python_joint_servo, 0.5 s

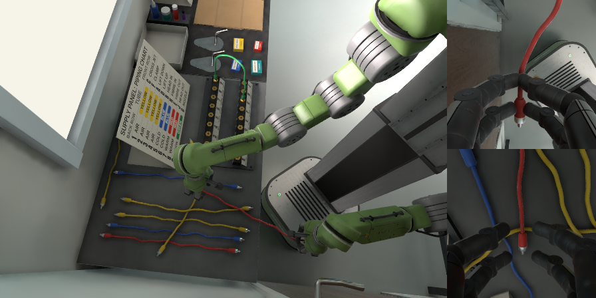R joints 9 11 40 57 58 -142 18, 556 -258 865, -3 5 -100, 87 50 0, 23, tips 19 -19 146, 18 19 147, -18 19 147, -18 -19 146. L joints -23 -46 76 75 47 -129 121, 365 75 847, 3 -2 -100, -63 -78 0, 0, tips 18 1 145, 18 -7 147, -18 -12 146, -18 9 145. Torso joints 713. Base. Camera 647 -28 1776, -24 -31 -92, -83 55 3
right.servo_j([0.150, 0.196, 0.701, 0.987, 1.019, -2.483, 0.314])
right.gripper.move(0.023)
right.move_thumb(0.019, -0.019, 0.146)
right.move_index(0.018, 0.019, 0.147)
right.move_middle(-0.018, 0.019, 0.147)
right.move_ring(-0.018, -0.019, 0.146)
left.servo_j([-0.403, -0.797, 1.321, 1.309, 0.818, -2.253, 2.103])
left.gripper.move(0.000)
left.move_thumb(0.018, 0.001, 0.145)
left.move_index(0.018, -0.007, 0.147)
left.move_middle(-0.018, -0.012, 0.146)
left.move_ring(-0.018, 0.009, 0.145)
torso.move(0.713)
base.move(0.000, 0.000, 0.000)

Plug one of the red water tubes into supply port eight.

right.move_thumb(0.019, -0.020, 0.146)
right.move_index(0.018, 0.020, 0.147)
left.move_thumb(0.019, -0.031, 0.121)
left.move_index(0.018, 0.040, 0.106)
left.move_middle(-0.018, 0.033, 0.111)
left.move_ring(-0.018, -0.035, 0.111)
